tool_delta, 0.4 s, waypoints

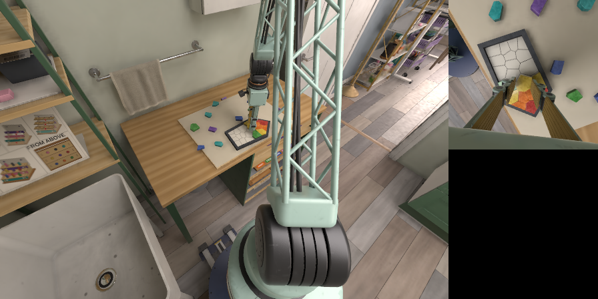R 153 715 773, 0 100 0, -4 0 100, 45. Base. Camera 784, 0 77 63, 100 0 0

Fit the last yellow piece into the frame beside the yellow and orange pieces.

R501500508500500500486 B500500500
